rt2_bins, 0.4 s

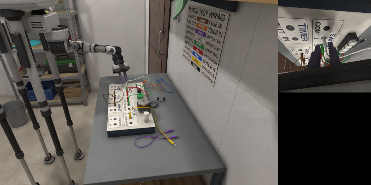R 618 -11 91, 22 -55 -80, 93 36 1, 20. Base. Camera 595 -1120 636, 9 86 -50, 99 -11 -1

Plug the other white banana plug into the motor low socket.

0 117 162 181 132 141 132 210 128 128 128
